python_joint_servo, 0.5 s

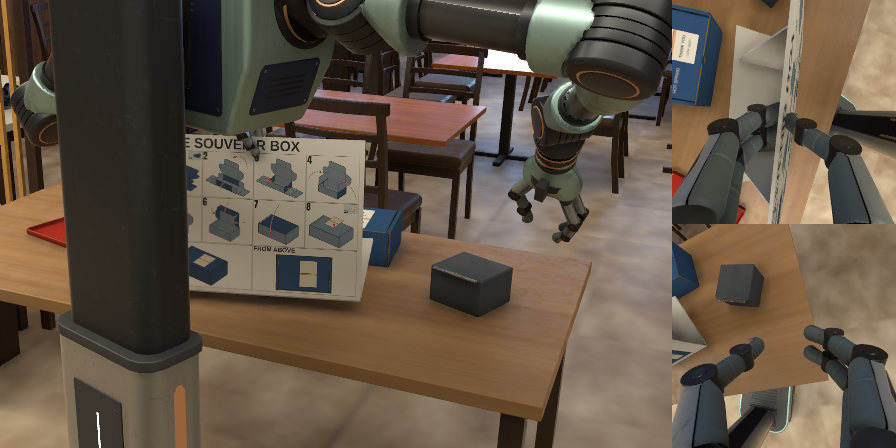R joints -30 90 126 59 -34 134, 447 -339 265, 48 26 -84, 13 -97 -22, 40, tips 0 -29 145, 12 28 146, -12 28 146. L joints -7 41 139 61 -98 72, 362 217 296, 18 -37 -91, -84 -54 6, 0, tips 0 8 145, 12 -7 146, -12 -7 147. Torso joints 866. Base. Camera -790 -903 715, 74 59 -33, 63 -77 3
right.servo_j([-0.532, 1.573, 2.195, 1.032, -0.586, 2.341])
right.gripper.move(0.040)
right.move_thumb(0.000, -0.029, 0.145)
right.move_index(0.012, 0.028, 0.146)
right.move_middle(-0.012, 0.028, 0.146)
left.servo_j([-0.114, 0.721, 2.428, 1.059, -1.704, 1.256])
left.gripper.move(0.000)
left.move_thumb(0.000, 0.008, 0.145)
left.move_index(0.012, -0.007, 0.146)
left.move_middle(-0.012, -0.007, 0.147)
torso.move(0.866)
base.move(0.000, 0.000, 0.000)

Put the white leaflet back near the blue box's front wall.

right.servo_j([-0.532, 1.573, 2.196, 1.031, -0.587, 2.341])
right.move_middle(-0.012, 0.029, 0.146)
left.servo_j([-0.102, 0.534, 2.393, 0.919, -1.809, 1.152])
left.move_thumb(0.000, -0.008, 0.137)
left.move_index(0.012, 0.004, 0.141)
left.move_middle(-0.012, 0.005, 0.141)
